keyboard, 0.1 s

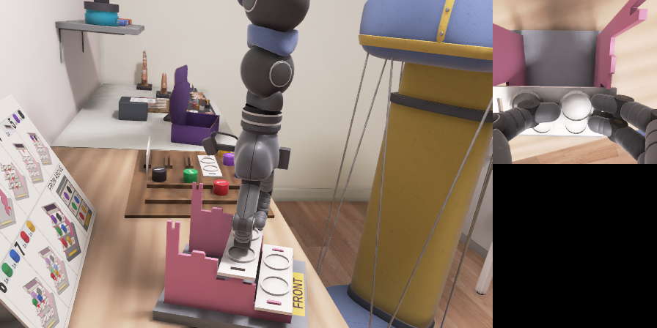R 34 324 566, -1 100 -2, 17 2 99, 35, tips 0 -29 158, 15 29 161, -15 28 161. Base. Camera 1198, 3 34 94, 100 -10 0

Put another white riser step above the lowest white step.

> f2 x15
